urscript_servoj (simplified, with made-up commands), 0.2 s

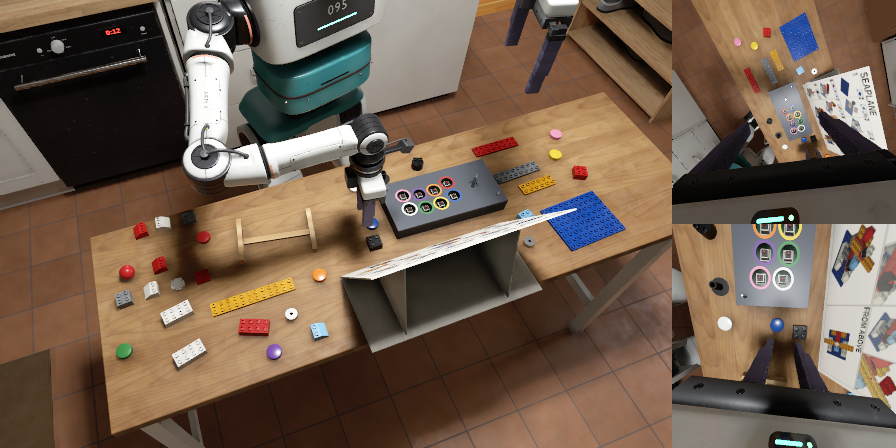R joints 75 33 -85 108 -103 91 7, 415 -111 88, 1 1 -100, 92 -38 1, 38. L joints 141 27 -124 76 -47 96 -82, 480 199 413, 0 0 -100, 86 -50 0, 128. Torso joints 388. Base. Camera 928 -543 1046, -46 31 -83, 57 82 -1
right: servoj([1.3136, 0.5843, -1.4775, 1.8895, -1.8001, 1.5814, 0.1170])
right: rq_move(179)
left: servoj([2.4593, 0.4780, -2.1612, 1.3318, -0.8128, 1.6815, -1.4398])
left: rq_move(0)
set_torso([0.388])
set_base([0.000, 0.000, 0.0000])

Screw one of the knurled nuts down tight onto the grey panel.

right: servoj([1.3094, 0.7570, -1.4765, 1.9153, -1.7759, 1.5495, -0.1905])
left: servoj([2.4596, 0.4771, -2.1614, 1.3323, -0.8133, 1.6818, -1.4391])
set_base([0.000, 0.000, 0.0003])
